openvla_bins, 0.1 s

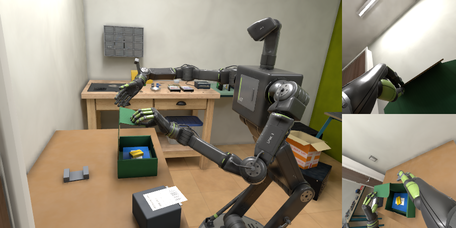R -171 -96 1168, 41 50 -77, -89 42 -21, 29, tips 56 104 74, 26 143 96, 4 153 102, -18 145 97, -40 123 85. L -146 25 939, -98 17 -14, 11 93 35, 1, tips 16 -38 124, 21 -53 126, 4 -54 125, -12 -53 122, -27 -53 109. Base. Camera 547, 5 -95 -32

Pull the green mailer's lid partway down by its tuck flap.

128 128 128 128 128 128 78 128 128 128 128 128 128 128 128 128 128 128 128 128 128 128 127 129 128 127 127 131 0 128 131 129 128 125 129 128 127 128 128 128 128 128 128 128 128 128 128
